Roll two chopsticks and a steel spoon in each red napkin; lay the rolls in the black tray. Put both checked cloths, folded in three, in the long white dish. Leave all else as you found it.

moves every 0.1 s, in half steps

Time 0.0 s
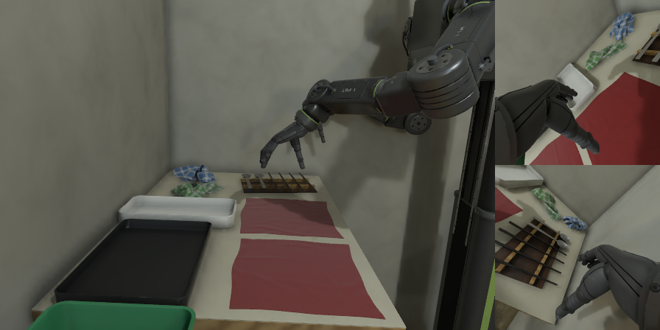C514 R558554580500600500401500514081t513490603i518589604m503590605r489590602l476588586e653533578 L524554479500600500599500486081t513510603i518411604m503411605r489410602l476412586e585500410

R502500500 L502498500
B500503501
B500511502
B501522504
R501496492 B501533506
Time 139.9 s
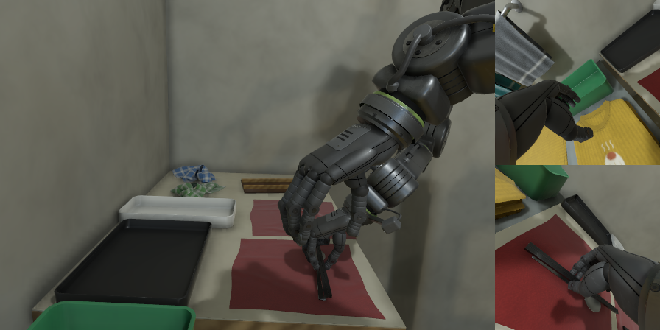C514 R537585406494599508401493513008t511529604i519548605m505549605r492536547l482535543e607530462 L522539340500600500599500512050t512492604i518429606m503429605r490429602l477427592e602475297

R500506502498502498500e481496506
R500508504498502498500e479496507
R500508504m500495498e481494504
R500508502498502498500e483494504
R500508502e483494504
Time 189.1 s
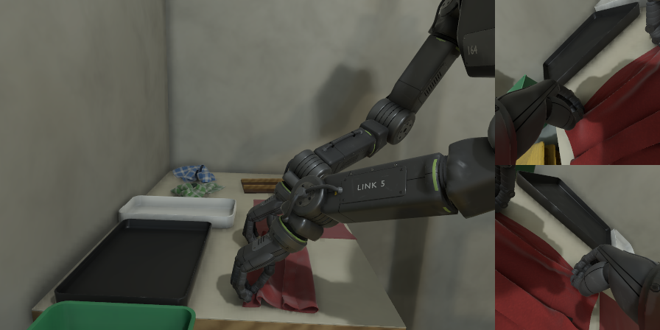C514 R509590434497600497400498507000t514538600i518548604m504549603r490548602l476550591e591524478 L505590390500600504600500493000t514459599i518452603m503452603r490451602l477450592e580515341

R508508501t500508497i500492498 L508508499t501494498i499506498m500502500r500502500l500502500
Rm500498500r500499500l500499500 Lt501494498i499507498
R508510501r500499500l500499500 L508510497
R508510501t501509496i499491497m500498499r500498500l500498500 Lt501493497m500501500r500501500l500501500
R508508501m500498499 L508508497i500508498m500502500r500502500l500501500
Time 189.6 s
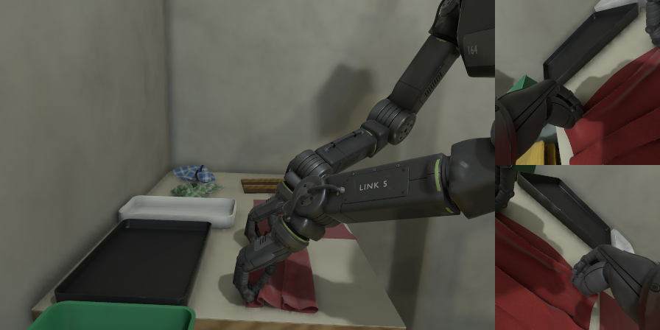C514 R510590433497600496400498507000t514539601i518548604m504547603r490546602l476547591e591525478 L506590390500600504600500493000t513458600i517452604m503454603r490454602l476452592e580515341

hold
Rm500498500 Lt502493497l500501500
Ll500502500
Lt502492496i499508497m500502499r500501500
Ri499491497r500499500l501499500
hold
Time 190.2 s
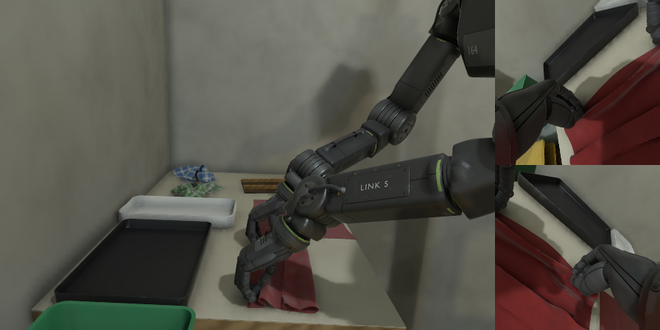C514 R510590433497600496400498507000t513539601i517548604m504546604r490545602l477546591e591525479 L506590390500600504600500493000t513458600i517453604m503455603r490456602l476454592e580515340

Rt501510496
Lt502492497
Ri500490497m500498499
hold
Rr500499500l500499500 Li500509497
Rt502510495m500497499 Lt502491496
Ri499490496
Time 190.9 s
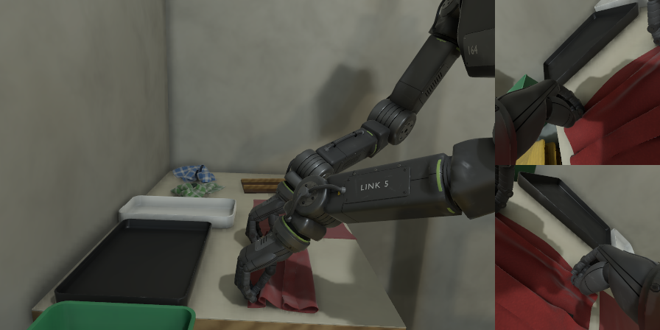C514 R510590433497600496400498507000t513539601i518547605m504546604r490543602l477545591e591525479 L506590390500600504600500493000t513457601i518453604m503455603r490456602l476454592e580515340

Lm501502500r500501500
Ll501501500
hold
Li499509497m500503499
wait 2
Li499510497
hold
Lt502490495r500501500
Li500510496l500501500
R504506500 L504506500m500503499
R504502500 L506502501
R506498501 L506498501
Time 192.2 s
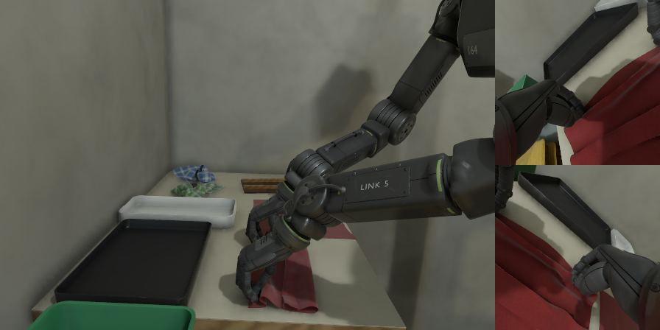C514 R510590433498600497400498507000t513539601i518547605m504546604r490543602l477545591e592525479 L506590390501600504600500493000t513458601i519454605m503456604r490458602l477456592e580515340

R506492501 L506492501
R506486501 L506486501
R506482501 L506480501
R506482501t502511496 L506482499
R506486501 L504484500
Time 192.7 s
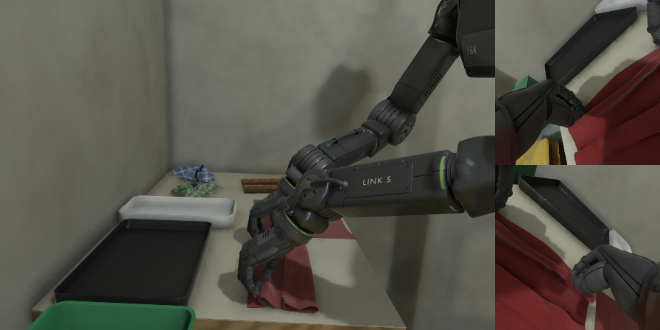C514 R511587433498600497400498507000t513539601i518547605m503546604r490543602l477545591e592525480 L507587390501600504600499493000t513458601i519454605m503456604r490458602l477456592e581514338

hold
Rt502511495i499489496m500496499r500499500l500499500
hold
Lt502490496
Rr500499500l500499500 Lt501499500i499504499m501500500
Rt502512494 L502498500t500506502i499500500m500498501
Rm500496498 L502496500l500499500
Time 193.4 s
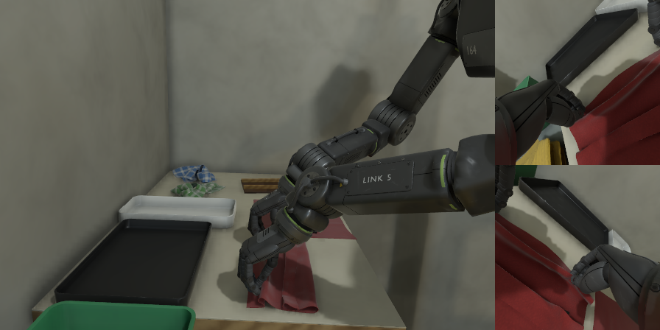C514 R511587433498600497400498507000t513539602i518547605m503546605r490542602l477543591e593525480 L507587390501600503600499493000t513459602i518453605m504455604r490458602l477456592e581514338

L502494500500500502500t499510502i500497500m500495501r499494501l499495501
L504492500t500516502i500490501m500489501r500490500l499489501
L504490500t500519501i500486500m500487500r500482500l500484500
L504490500500500502500m500488500l500489500
L504490502m500493500r500491500l501493499
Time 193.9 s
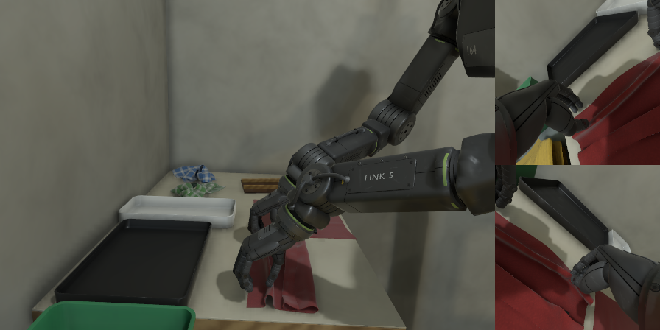C514 R511587433498600497400498507000t513539602i518547605m503545604r490542602l477543591e593525480 L507585390500600503600500493026t512480604i518441605m503442605r490442602l476442592e581514337

L504492502500500502500m500497500r500496500l500495499
L506492503t500501501
L508494501l500497500
L510496501
L510498503
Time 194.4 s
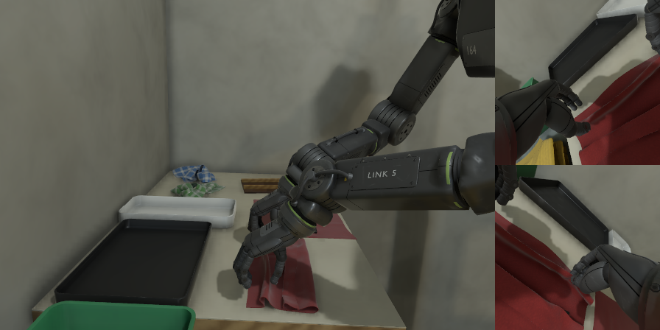C514 R511587433498600497400498507000t513539602i518547605m503545604r490542602l477543591e593525480 L508584390499600503600501493031t512483605i518439605m503439605r490438602l477437592e582514336

L510500503
hold
hold
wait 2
L502502500
L502508500
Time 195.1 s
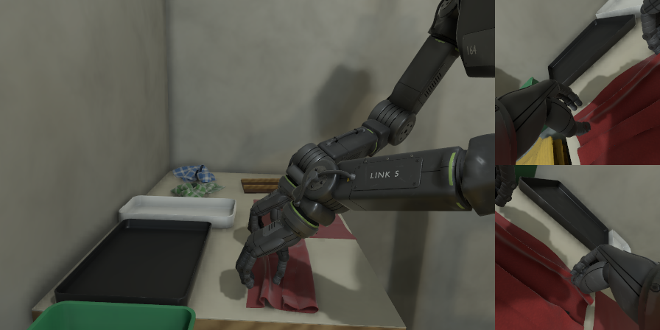C514 R511587433498600497400498507000t513539602i518547605m503545604r490542602l477543591e593525480 L509584390499600503600501493031t512483605i518439605m503439605r490438602l477437592e582514336

L504512502
L504516502
L504516502
L502518500
L502516500500502502500
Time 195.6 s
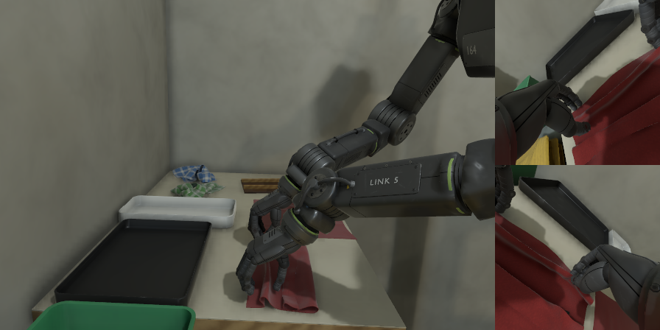C514 R511587433498600497400498507000t513539602i518547605m503545604r490542602l477543591e593525480 L509588390499600503600501493031t512483605i518439605m503439605r490438602l477437592e583515337

L502512500
L502508500
hold
hold
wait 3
L502500502
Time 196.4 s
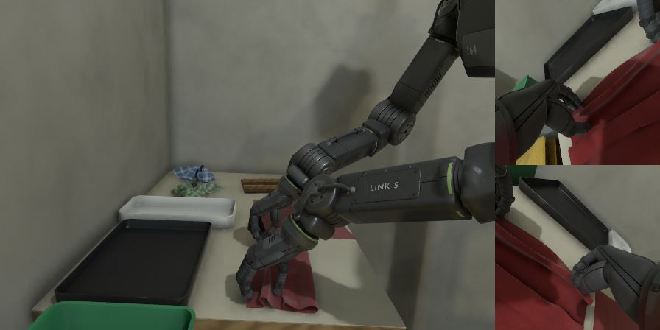C514 R511587433498600497400498507000t513539602i518547605m503545604r490542602l477543591e593525480 L509590390499600503600502492031t512483605i518439605m503439605r490438602l477437592e583516338

L502502502
L502504500
L502504500t500497500i500502500m500502500r500503500l500503500
Lt501493499r500506500l500506500
L502504500t501485497i500506499m500503499
